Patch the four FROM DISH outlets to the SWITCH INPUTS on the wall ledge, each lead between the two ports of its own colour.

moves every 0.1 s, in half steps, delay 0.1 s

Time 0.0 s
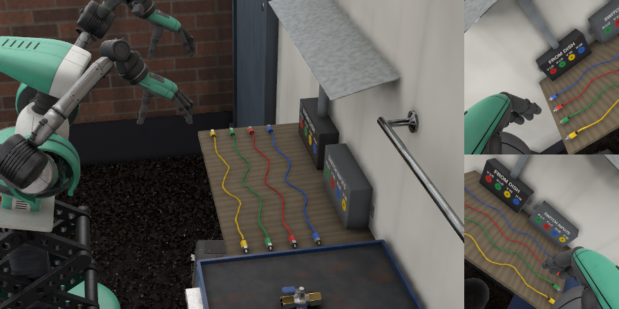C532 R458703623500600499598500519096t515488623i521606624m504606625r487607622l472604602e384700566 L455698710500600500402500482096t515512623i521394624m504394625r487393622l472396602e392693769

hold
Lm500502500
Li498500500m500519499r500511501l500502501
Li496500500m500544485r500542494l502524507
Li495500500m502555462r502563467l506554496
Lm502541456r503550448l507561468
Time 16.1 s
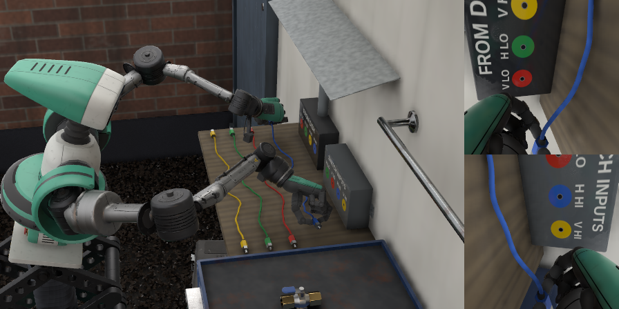C532 R554763593523569432595498530004t518533606i518559608m506545563r490542556l478541551e468726552 L531763727501569573400502499004t518467606i518440608m506455563r490458556l478458551e436719739

R498460538502440504500t500506497i501493497 L518460427498560502500t500494496i501507496e479490515
R498472538502438504500t500507496i501492496 L518472427498562504500t500493496i501508496r500499500e483494513
R500478538502436504500t500509495i502491495 L518476425496564504500t500492496i501509496e489500511
R500486540500438506500t500510495i502490495 L518484427496562502500t501490495i502510495e494506508
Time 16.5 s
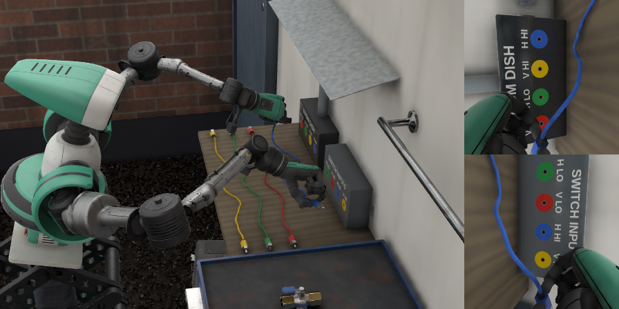C532 R554754601548570446575499566004t518533606i518559608m506545563r490543555l478542550e463725544 L536755712529569566408501539004t518467606i518441608m506455562r490457556l478458551e432717741

R502488540502438504500t500511494i502489494 L520488429496560502500t501489494i502511494
R502492540502438504500t501511494 L520494431498560502500
R504494536502438504500 L522496429498562502500t500488494i502511495
R506498538502436504500 L524498431498564504500
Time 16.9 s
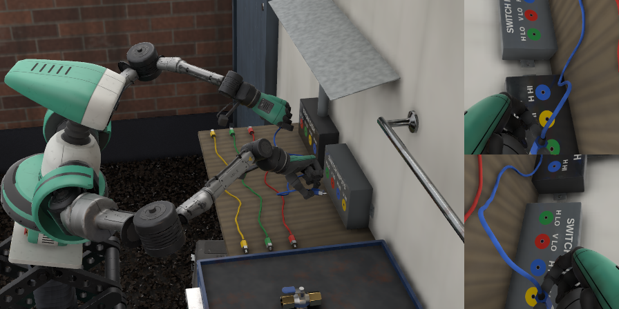C532 R555752610564571471541500591003t517533606i518559607m506545563r490543555l478542550e461727540 L540752697552571548432500573004t518467606i518441607m506455562r490457556l478458551e432719742

R508500538502438504500 L526500434496562504500
R510502533502444504500 L525504444496554502500
R511504525502454502500 L524506459498544502500
R513504519500466502500 L520506473500534500500
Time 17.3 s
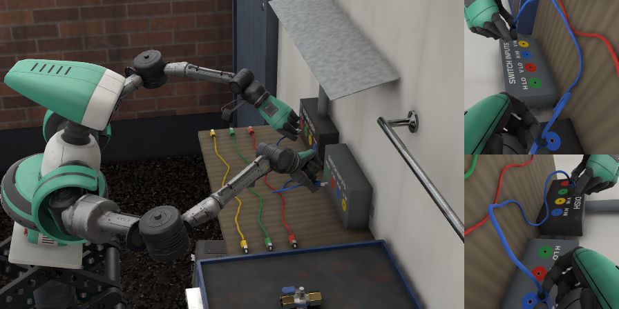C532 R557751618569573499502500600003t517533606i518559607m506545563r490543555l478542550e464732542 L546752683565573523467500594004t517467606i518441608m506455562r490457556l478458551e438725739

R513506513500478502500e515504525 L517504483500524500500
R506502508500488500500t501508496i502491496 L510504493500512500500
Rt500505497i501494497 Lt501492496i502508496
Rt500504498i501495498 Lt500495498i501505498
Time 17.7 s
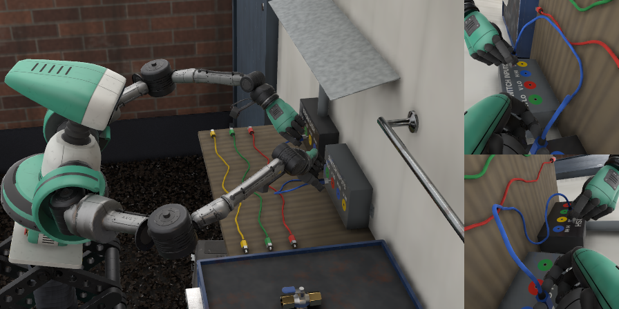C532 R560753622567573511484500599003t517533606i518559607m506545563r490543555l478542550e467734547 L550753678567573511484500599004t517467606i518441608m506455562r490457556l478458551e443729735

Lt500495497
hold
hold
hold
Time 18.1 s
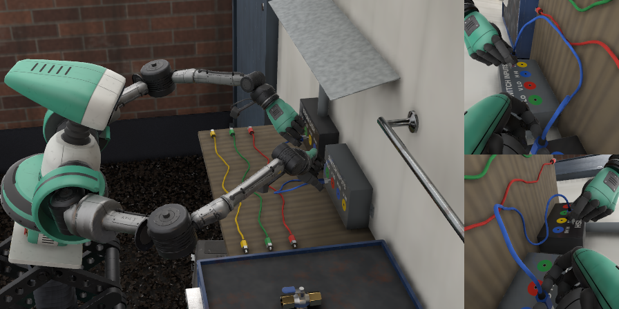C532 R560753622567573511484500599003t518533606i518559608m506545563r490543555l478542550e467734547 L549753678567573511484500599004t517467606i518441608m506455562r490457556l478458551e443729735

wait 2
R502508498500498504500t500505497i501494497l500500501 L502510504500502504500t500493497i501507497m500500501
R506520496498496506500t500508496i502491495r500500501 L504520506498504508500t501490495i502510495
R510532495498496508500 L506532508499504512500e513510487
R512536495498496508500t500510495i502490495 L508534506497504512500i502510495e515512485
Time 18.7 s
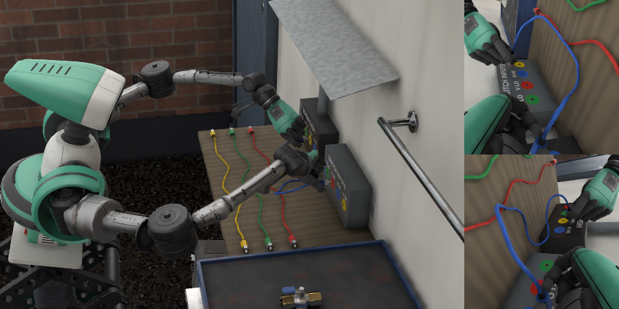C532 R560754621566574512483500599003t517533606i519559608m506545563r490543556l478542551e468735548 L550755679566575510485500599004t517467606i518441608m506455563r490457556l478458551e444731735

R512532495498496506500r500501499 L508532506499504510500t501489495e513512485
R512526497500496504500 L508526504498504506500
R510516501500498502500 L508516502
R510510501 L508512502500500502500
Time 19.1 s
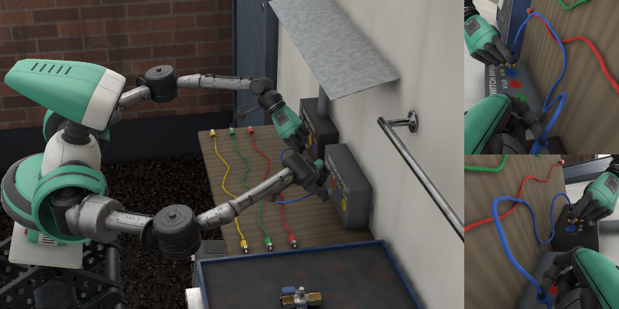C532 R562761620562577513480500598003t517534606i520559608m506545563r490543556l478542551e469737551 L552762680561579507488500599004t517467607i519442608m506455563r490457556l478458551e446733732

hold
hold
L500498500
hold
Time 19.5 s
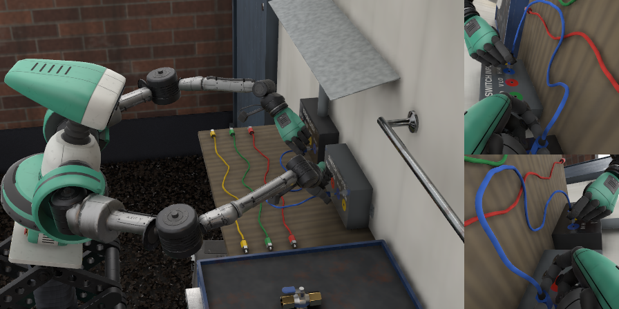C532 R564763620562578513480500598003t517534606i520559608m506545563r490544556l478542551e470738552 L553763680560580507488500599004t517467607i519442608m506455563r490457556l478458551e447734731

hold
hold
hold
R500498500500504502500 L498498498500498498500
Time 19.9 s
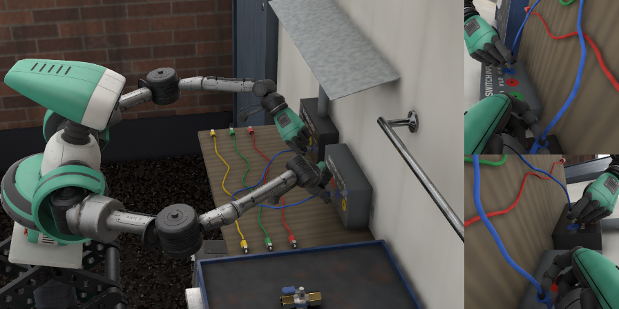C532 R564763620562578513480500598003t517534606i520559608m506545563r490544556l478542551e470738552 L553763680560580507488500599004t517467607i519442608m506455563r490457556l478458551e447734731

R500500500500510502500 L500498498500496496500
R500500502500510502500 L502498500500496498500
R502500500498506502500 L504498502500496498500
R506500502 L506498502
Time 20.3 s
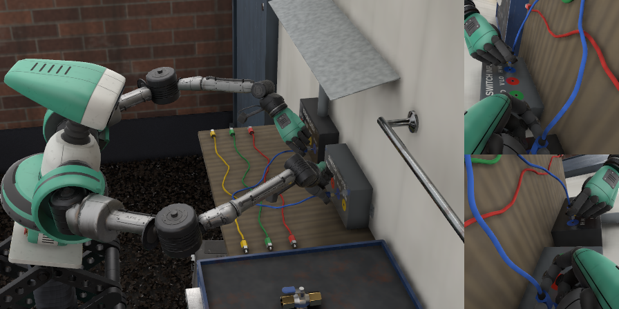C532 R564763620561578510485499599003t517534606i520559608m506545563r490544556l478542551e470737552 L553763680561579509486500599004t517467607i519442608m506455563r490457556l478458551e447734731

R508500502 L508500502
R510500501 L510500501
R510500501 L510500499
Rt502509495 Lt501488493i501511494m500500499
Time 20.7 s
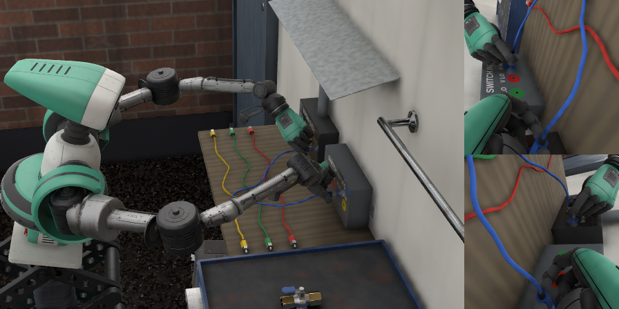C532 R566763621561579509485500599003t517534606i520559608m506545563r490544556l478542551e471737554 L555763680561579509485500599003t518467607i519442608m506455563r490457556l478458551e447734730

Rt502512495i501488494 Lt501486492i502513493
Rt502514493i501486492 Lt501484491i503515492
Rt502516492i502484491 Lt501482489i503517490
Rt502518490i501483489 L504500502t501481488i502518488
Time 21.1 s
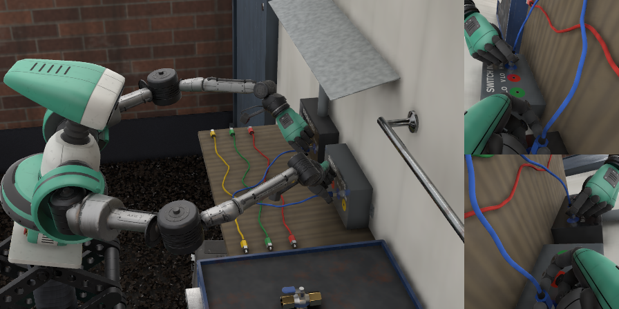C532 R566763621561579509485500599002t518534606i522558607m506545563r490544556l478542551e471737555 L555763680561579509485500599003t519466606i519442608m506455562r490457556l478458551e448734730

Rt502516491i500485491l501500499 Lt501479487i504520487
Rt503518490i502483489
Rt503520488i504481487
hold
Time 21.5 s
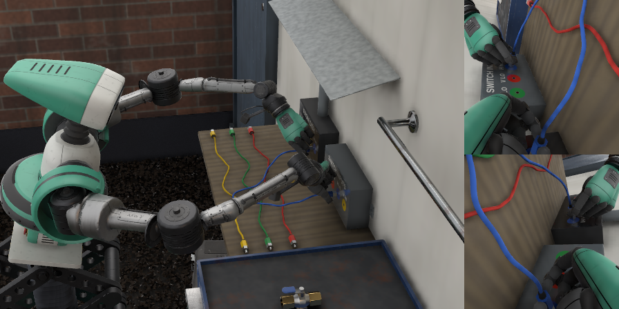C532 R566763621561579509485500599002t518534606i518558608m506545563r490543555l478542550e471737555 L555763680561579509485500599003t519466606i518442608m506455562r490457556l478458551e448734729

L504500506502502500500
R506500496500498500500 L506500506500504500500
R510500495502496500500 L508502508500506500500
R512500495502494500500 L510502507500508500500
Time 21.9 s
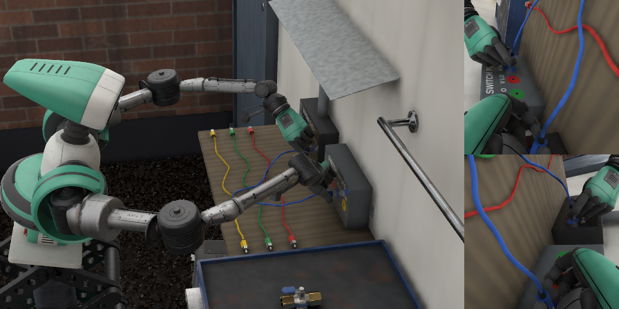C532 R566763621560579510484500599002t518534606i518558608m506545563r490543555l478542550e472737555 L555763680561579508488500599003t519466606i518442608m506455562r490457556l478458551e448734729

R516500495500492500500 L514502507500508500500
R518502497500492500500 L517502509500508500500
R518502497500492500500 L517502509500508500500
R520502495500492498500t501519490i505480486 L517502509500508500500
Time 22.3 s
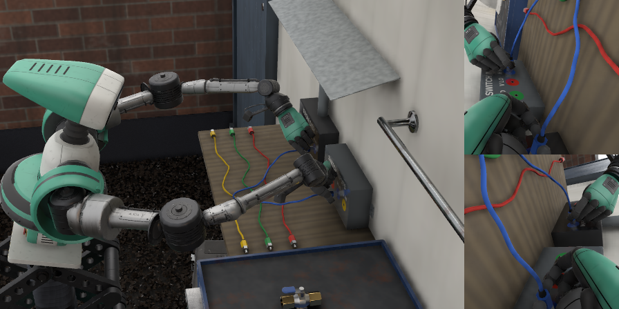C532 R567763621560579514478499598002t520535605i518559608m506545563r490543555l478542550e473738558 L556763680561579504494500600002t520465605i518441608m506455562r490457556l478458551e449736727

R520502495500492498500 L519504509500506500500
R520504497 L521504509t499481489i505521485
R518504497500498500500 L521504509500502500500
hold
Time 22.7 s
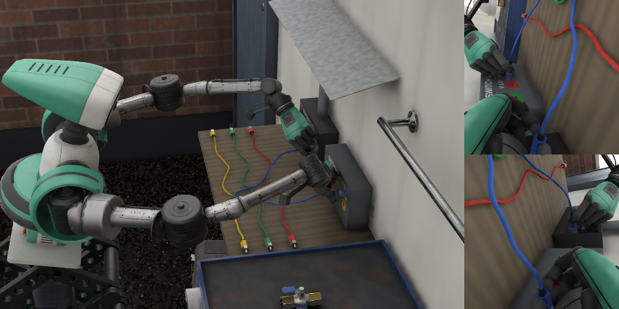C532 R568763621559579517473500596001t521535605i518559608m506545563r490543555l478542550e474738562 L557763680561579501498500600001t522464604i518441608m506455562r490457556l478458551e451737724

hold
L514504507500498500500
R516502495
hold
hold
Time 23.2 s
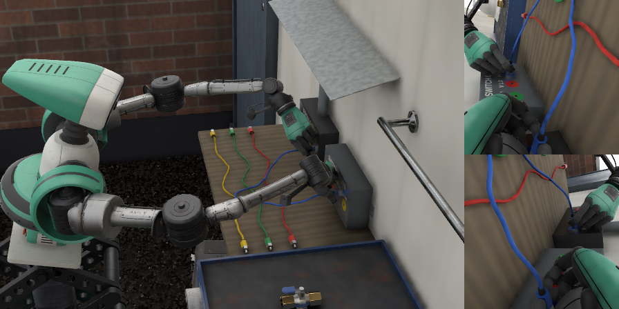C532 R568763621559579517472500596001t521536605i518559608m506545563r490543555l478542550e474739562 L558763681562579501499500600001t521464604i518441608m506455562r490457556l478458551e452737723

R510500493500504500500 L508502506500496500500
R504500494500508502500 L502500506500492500500
R500500494 L498500504
R496500494 L496500504
R496500494500502500500
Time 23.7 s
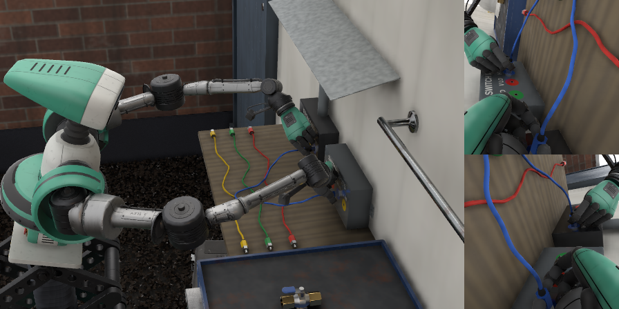C532 R568763621560579516475500597001t521536605i518559609m506545563r490543555l478542550e474738560 L557764681562579503496499600001t520464605i518441609m506455562r490457556l478458551e451736725

hold
hold
hold
R500498496t500510495i502488494 Lt500490495i502512494
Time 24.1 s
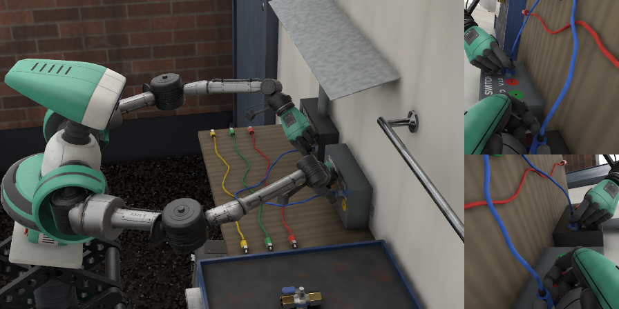C532 R568763621560579515475500597001t519536605i518559609m506545563r490543555l478542550e473738559 L557764681562579503496500600001t520464605i518441609m506455562r490457556l478458551e450736726

R500496496t501500500i500499500 L498496504t501500500i500501500
Rt500499500i500501500 Lt500501500i500499500
R500496496t500498500 L500496502t500502500i500499500
R500496496t500498500i500501499 L500496502t500502500i500499499
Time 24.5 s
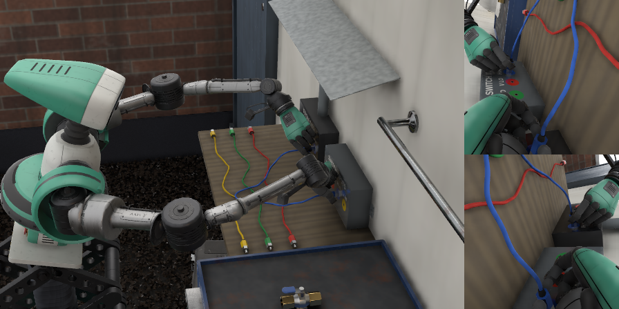C532 R567763621560579515476500597003t519535606i518561610m506545563r490543555l478542550e473738559 L557763681562579503496499600004t520465605i518439610m506455562r490457556l478458551e450736726

R500492498t500497500i500501499 L500494502t500503500i500499499
R496484496t499495500i499505498m500499504r500498504l500498502 L494484504t499505501i500495498m500501504r500502503l501502502
R490472495500502500500i500504498m500498507l500498505 L488472507500498500500t498504501m500501506r500501503l500501503
R479464485500510500500t499497501i500503498m500498507r500498507l500499504 L473462520500490500500i500497498m500500506r500502506l501502506e474474536
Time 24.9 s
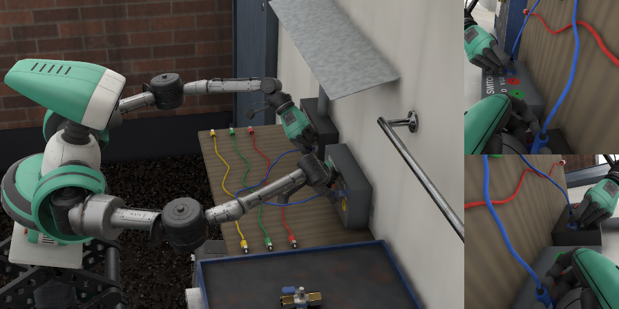C532 R568762620560579515476500597008t519531606i517565609m506544564r490543556l478541551e473738559 L557762681562579503496499600009t520469605i518436609m506455563r490457557l478458551e450736726

R471460476500522498500i500500499m500500506r500500504l501499506e473474443 L460460534502478498500i500499500m500500506r500500504l500501504e457466559
R464464464498540496500i500498500m500501504r500500504 L449464553502460496500t499500500i500501500m500500505r500501503e436458576
R458468458498554494500m500501503l501499504 L441470561504446496500m500501505r500500502l500500502
R457478456498562494500t499500500r499500502l500500502 L440478566504438496500t499500500r500500502
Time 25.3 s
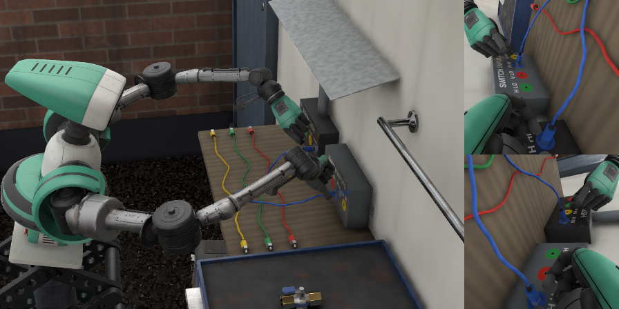C532 R563754615562578506490501600011t518528606i517567607m506543572r490541563l479539558e468733549 L550755688561578513481499598012t518471606i518433608m506456571r490459562l478460557e442730736

R460484458498566492500m500500501 L442482565504434494500r500500502
R464490460498566492500m500500501r500499501 L446490563504434494500r500500502l501500501
R466494460498566494500r500499501 L448494563504432496500l501500501
R466496460498566494500 L449498561504432496500r500501501e471474510
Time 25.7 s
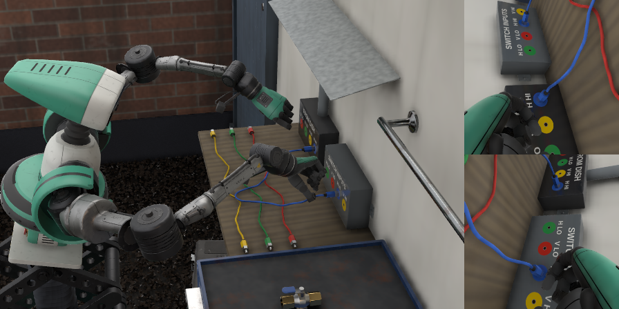C532 R555751606562575477533501595011t517529606i517566608m506543574r490541565l479539560e459727537 L538751702553575540441498581011t517471606i518434607m506456574r490459565l478460558e429721746

R468498460496568494500r500500501 L451500561504432496500r500501501e478474503
R468502462496568492500 L451504559504432496500
R468506464496568492500e509478522 L451506559506432496500
R470516466496568492500e516484527 L453516557506432496500
